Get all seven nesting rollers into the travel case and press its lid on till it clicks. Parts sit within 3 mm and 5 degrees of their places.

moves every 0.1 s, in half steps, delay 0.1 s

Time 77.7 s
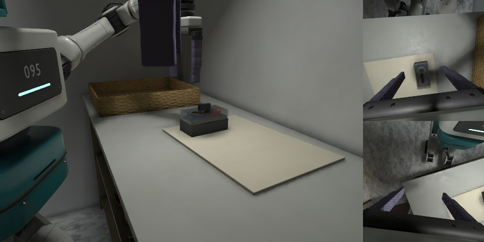C518 R496503315500600500503500600128e440454269 L502530450500600500452500588128e443486490

done
